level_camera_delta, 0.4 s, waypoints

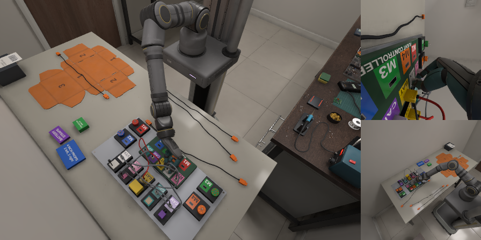R -9 657 245, -32 72 -62, 81 -13 -57, 1, tips 16 30 104, 13 49 106, 6 38 53. Base. Camera 696, 4 82 58, 100 -5 0

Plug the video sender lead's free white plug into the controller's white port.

R499506499505501504499t503525488i506473486 B500500500
